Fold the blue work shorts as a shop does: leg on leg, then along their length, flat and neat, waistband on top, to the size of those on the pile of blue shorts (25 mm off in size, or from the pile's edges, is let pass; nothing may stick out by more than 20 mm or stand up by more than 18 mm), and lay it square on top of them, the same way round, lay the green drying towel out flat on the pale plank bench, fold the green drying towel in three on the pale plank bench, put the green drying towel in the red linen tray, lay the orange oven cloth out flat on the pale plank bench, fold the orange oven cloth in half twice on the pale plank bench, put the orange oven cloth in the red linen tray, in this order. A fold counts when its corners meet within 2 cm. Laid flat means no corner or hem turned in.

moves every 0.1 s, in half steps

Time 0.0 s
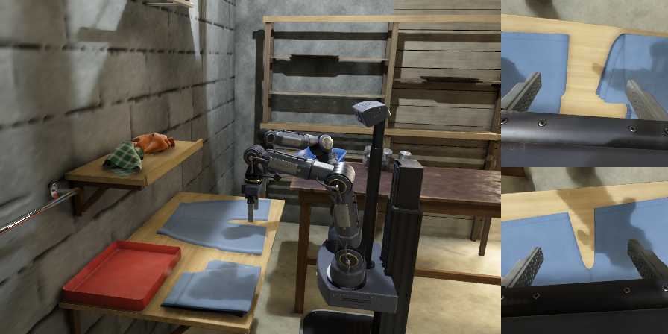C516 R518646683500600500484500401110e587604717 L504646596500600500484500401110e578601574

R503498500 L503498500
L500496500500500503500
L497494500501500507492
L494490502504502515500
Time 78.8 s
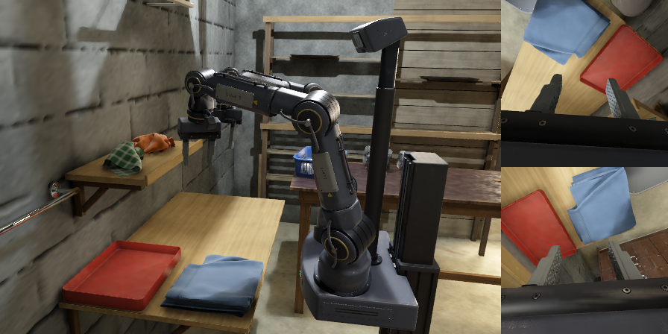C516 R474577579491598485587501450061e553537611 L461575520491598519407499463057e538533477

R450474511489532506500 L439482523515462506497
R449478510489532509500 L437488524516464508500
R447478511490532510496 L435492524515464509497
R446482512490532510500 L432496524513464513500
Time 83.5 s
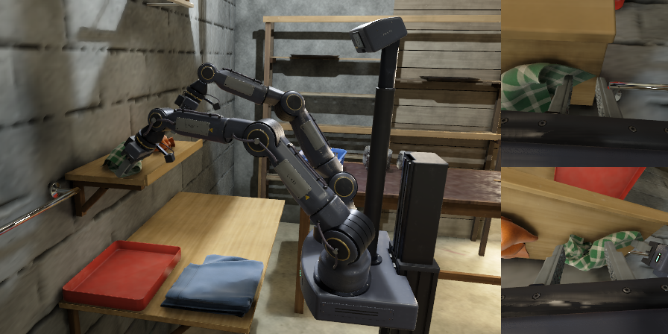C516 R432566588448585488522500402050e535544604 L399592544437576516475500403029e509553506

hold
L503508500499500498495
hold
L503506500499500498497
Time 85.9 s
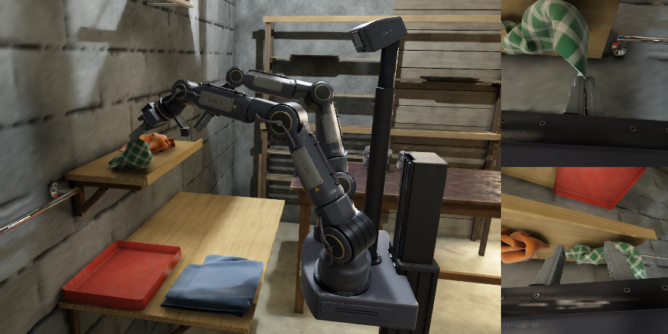C516 R452566599441578481530499405050e564535614 L409562548423561519476500403002e525541505

R546504520497492510500 L545428502503498510500e541478493
R545506521496492508500 L550430501503498510500e544478491
R545508518496492508500 L551432500503498510500e544478491
R542510515496492511500 L553432499502498512500
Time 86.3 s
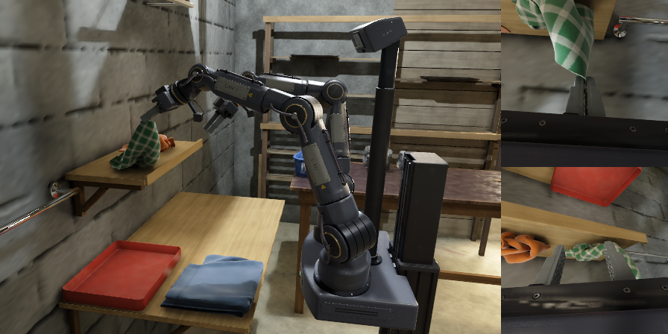C516 R461568603437574475536499407050e576534614 L419548549419555519477500403002e534536503

R543510509496490511500 L556434496500498510500
R542512505497490510500 L557438495502498509500
R543512499497490510500 L558442492503498510500
R543512494496490511500 L557446488502498509500
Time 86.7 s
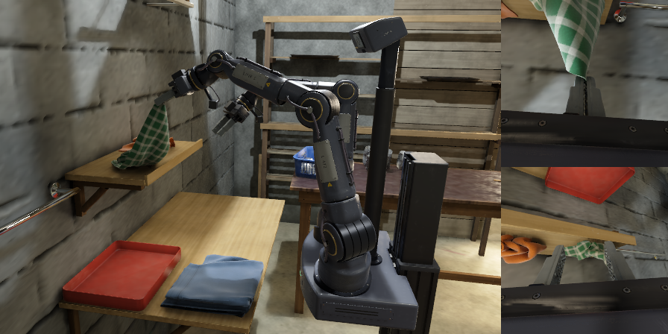C516 R468570605434569470541500409050e586533612 L428537549415550519479500402002e544532500

R545512490492490512500 L561448487502498506500
R544516488492490512500 L563450486501496504500
R547520485491488515500 L568452482500496503500
R549522484491488515500 L571452480500496503500
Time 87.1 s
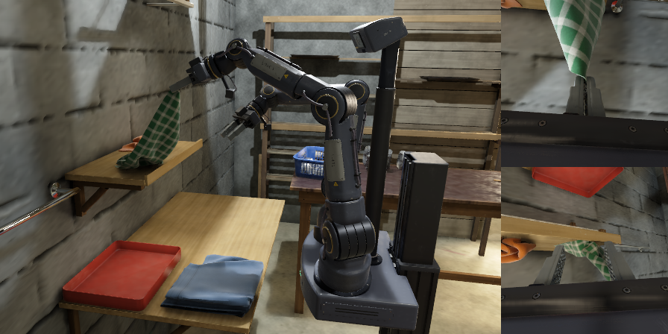C516 R478574603430560460549499413050e595533608 L442525546413545517481500402002e553529494

R549522484491488515500 L571456480501496504500
R548524483493488513500 L572462478501496504500
R546526484493488513497 L572468478501496502500
R546526481491486515500 L575474476
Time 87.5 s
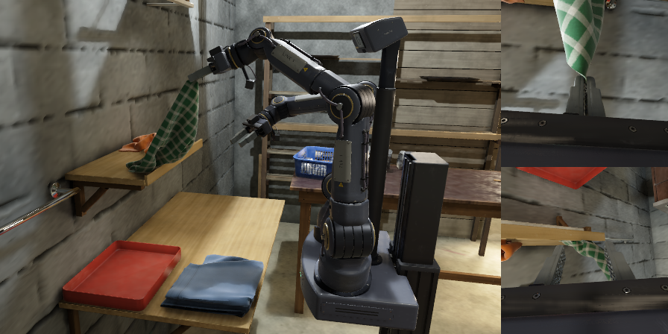C516 R488579600428550451556499417050e603534605 L456517542411543516483500401002e561528487

R544524478488484514494 L575480479
R544524468485484517500 L577484477498498497500
R540524460485484517493 L575488479498498494500
R535524457487484516500 L572490478
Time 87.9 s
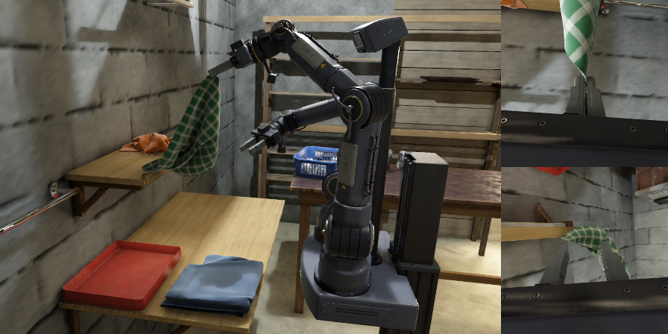C516 R496585594429537439565499424041e606535604 L472514538412545514484500401002e566528477

R527520460488486514500 L563494480499500496500
R522516467492488512500 L549498484
R515512478493492508500 L533498489500500497500
R508506488 L518498493
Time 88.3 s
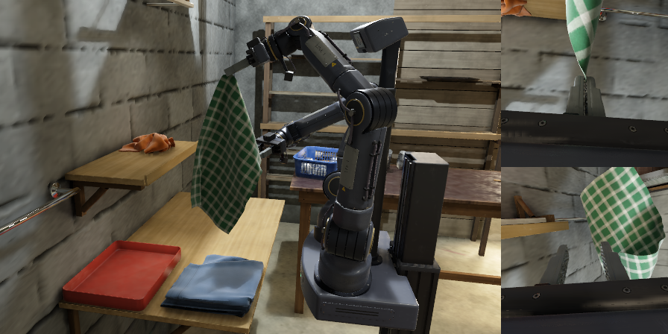C516 R501588588432527432571500429041e606535606 L481513535413547515484500401002e566529470

R503502495
hold
hold
hold
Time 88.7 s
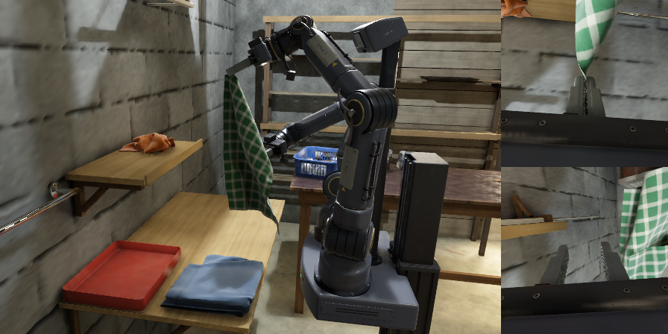C516 R501588587432526431571499430041e606535606 L483513535413547515484500401002e566529470

hold
hold
hold
L500500500
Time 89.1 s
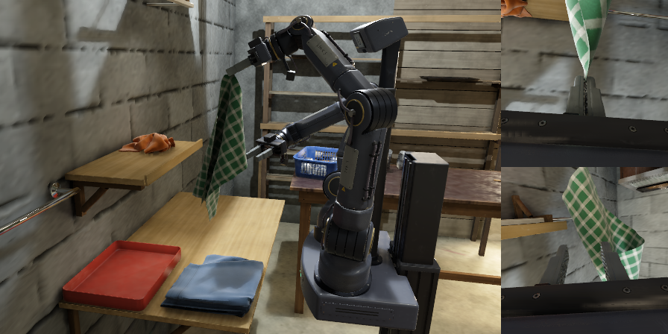C516 R501588587432526431571499430041e606535606 L483513535413547515484500401002e566529470

hold
hold
hold
hold
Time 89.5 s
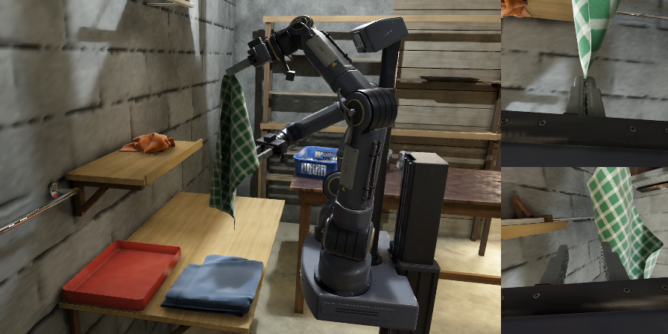C516 R501588587432526431571499430041e606535606 L482513535413547515484500401002e566529470

hold
hold
hold
hold
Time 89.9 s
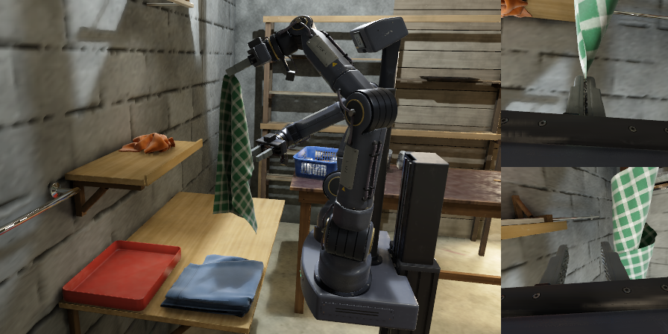C516 R501588587432526431571499430041e606535606 L482513535413547515484500401002e566529470

hold
hold
hold
hold
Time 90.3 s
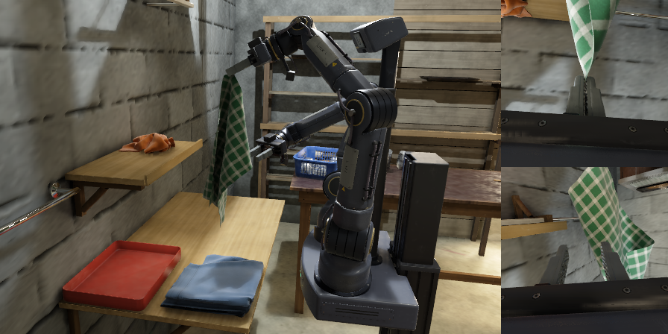C516 R501588587432526431571499430041e606535606 L482513535413547515484500401002e566529470

hold
hold
hold
hold
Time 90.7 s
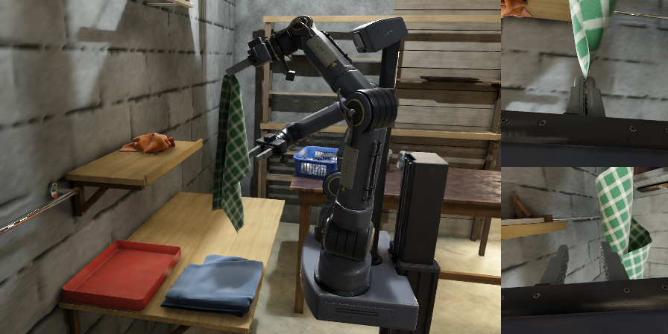C516 R501588587432526431571499430041e606535606 L482513535413547515484500401002e566529470

hold
hold
hold
hold
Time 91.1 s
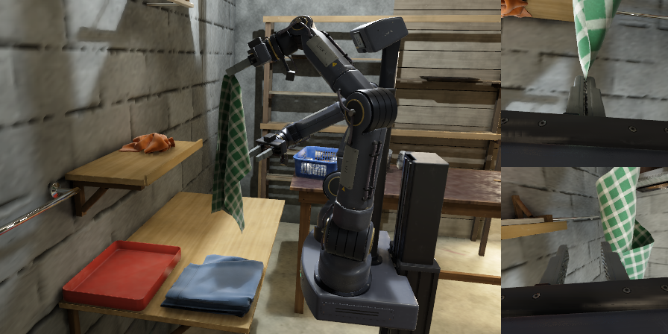C516 R501588587432526431571499430041e606535606 L482513535413547515484500401002e566529470

hold
hold
hold
hold
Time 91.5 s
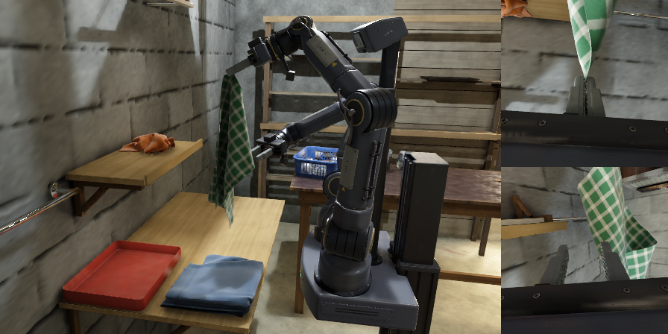C516 R501588587432526431571499430041e606535606 L482513535413547515484500401002e566529470

hold
hold
hold
hold
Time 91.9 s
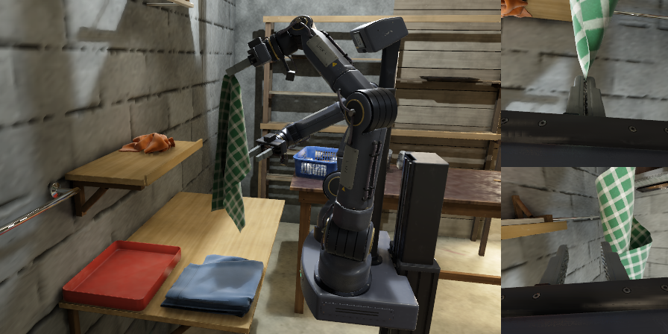C516 R501588587432526431571499430041e606535606 L482513535413547515484500401002e566529470

hold
hold
hold
hold
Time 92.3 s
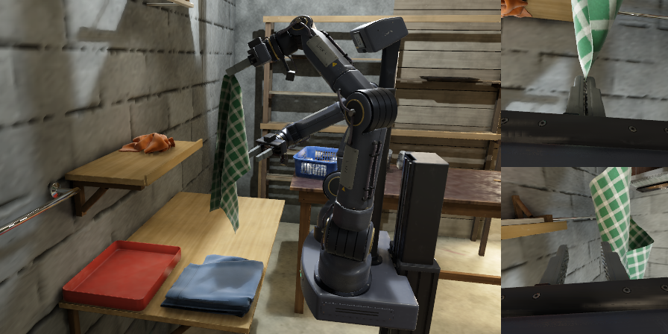C516 R501588587432526431571499430041e606535606 L482513535413547515484500401002e566529470

hold
B500496500
B499489500
B499480500
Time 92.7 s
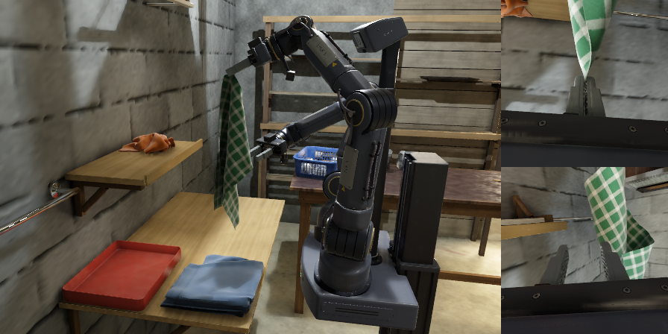C516 R501588588432526431571500430041e606535607 L483513536413547515484501401002e567529472

L504498505 B498471500
B498463499
B497455499
B497448499
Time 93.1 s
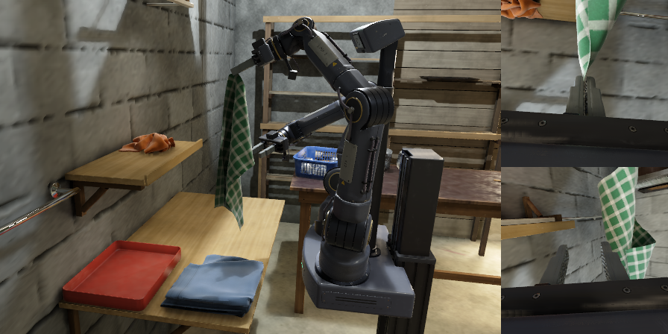C516 R504588600432526431571500430041e609535621 L485513547413547515483500401002e570529486

B496443500
B496439499
B496434499
B495429499
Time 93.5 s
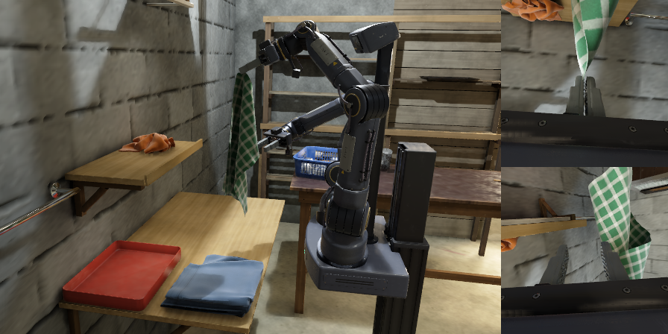C516 R510588627432526431571500429041e615535645 L491513574413547515483500401002e575529510

B495425500
B495424499
B495425499
B495425499
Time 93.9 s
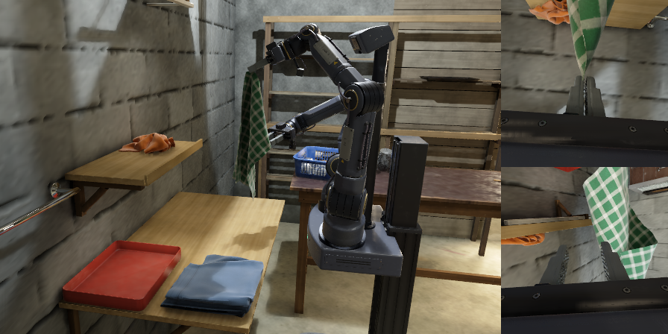C516 R517588658432526432571499429041e622535676 L498513605413547515483500401002e582529540

B496428499
B496428499
B495433499
B496438500
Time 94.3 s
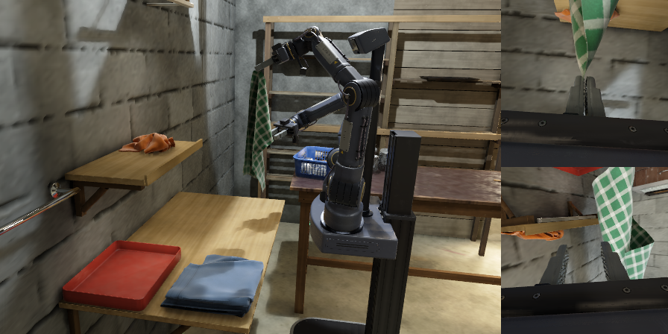C516 R523588687432526432571499429041e628535704 L504513634413547515483500402002e588529568

B496443500
B497449499
B497456499
B498464499
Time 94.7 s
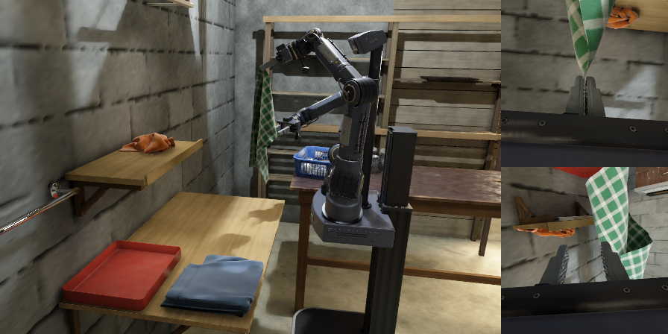C516 R528588706432526432571499429041e633535724 L509513653413547515483500402002e592529589

B498471500
B499480500
B499489500
hold
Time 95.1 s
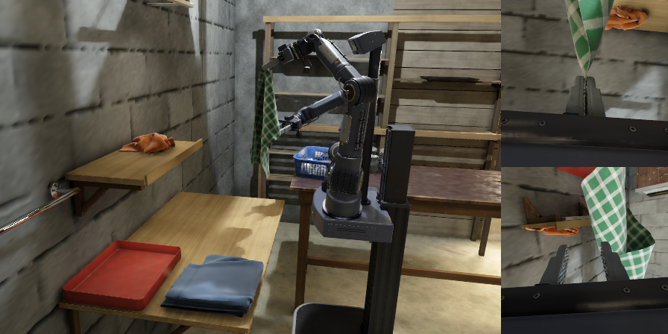C516 R530588716432526432571499429041e635535733 L511513664413547515483500402002e594529598

hold
hold
hold
hold
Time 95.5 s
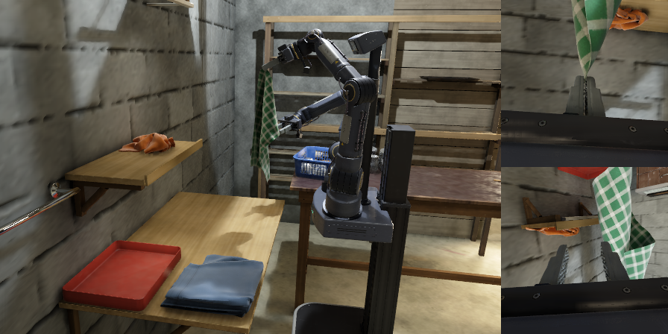C516 R530588716432526432570499429041e635535733 L511513664413547516482500402002e594529598

hold
hold
hold
hold
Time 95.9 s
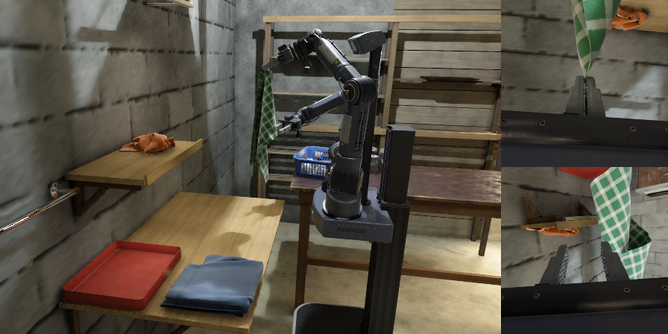C516 R530588716432526432570499429041e635535733 L511513664413547516483500402002e594529598

hold
hold
hold
hold
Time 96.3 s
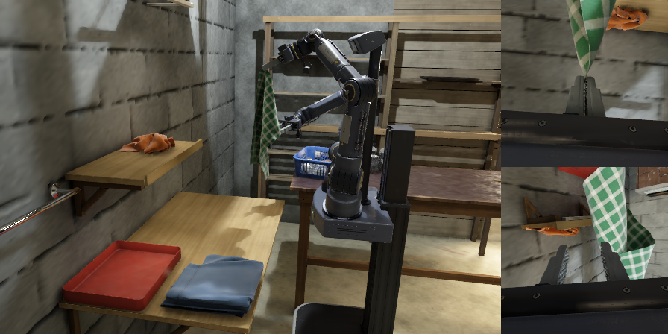C516 R530588716432526432570499429041e635535733 L511513664413547516482500402002e594529598

hold
hold
hold
hold
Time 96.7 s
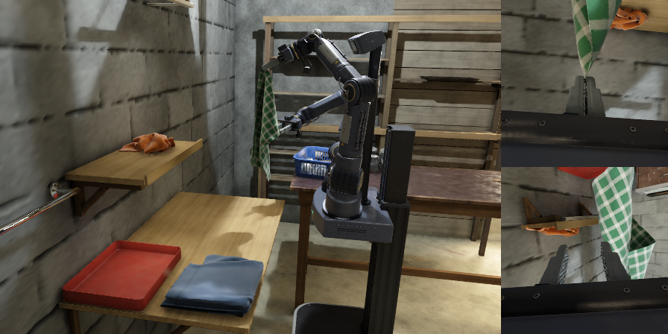C516 R530588716432526432570499429041e635535733 L511513664413547516482500402002e594529598

hold
hold
hold
hold
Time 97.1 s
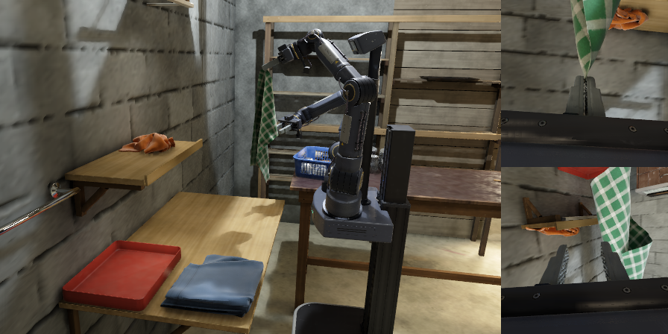C516 R530588716432526432570499429041e635535733 L511513664413547516482500402002e594529598

hold
hold
hold
hold
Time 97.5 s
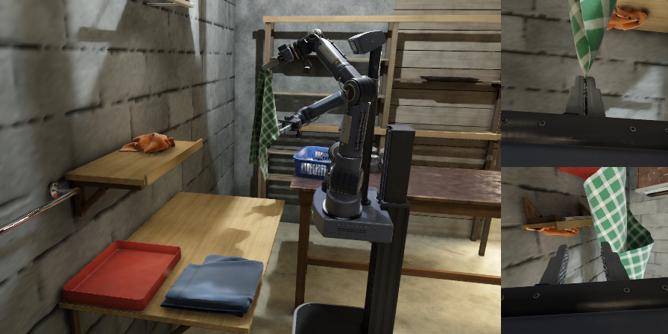C516 R530588716432526432570499429041e635535733 L511513664413547516483500402002e594529598

hold
hold
hold
R500500497 L500502500500502500500
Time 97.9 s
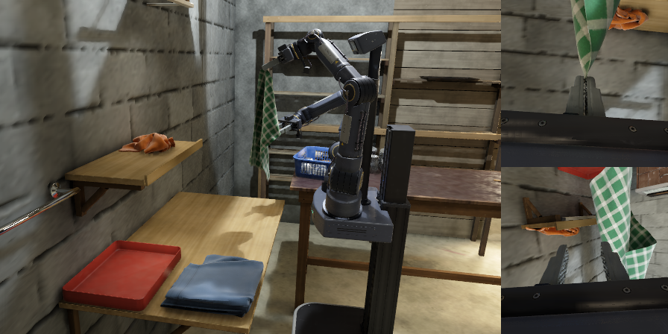C516 R530588716432526432570499429041e635535733 L511513664413547516483500402002e594529598

R500502497498498501500 L500504500500506500500
R501502494498496501500 L497508500500512500500
R499504493498496501500 L496510501500516500500
R500504490497494502500 L494512502500520500500
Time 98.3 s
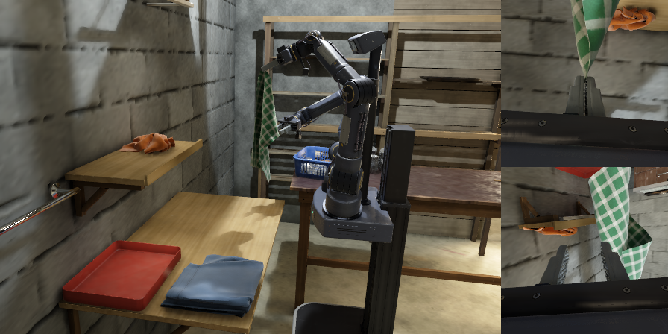C516 R530589716433525430572499430041e633535734 L511515664414547520477500403002e593530594

R500506490497494502500 L495514504500520500500
R500506490497494502500 L494514502500522500500
R500504490497494502500 L494516502500522500500
R500506490497492502500 L494516502500522500500
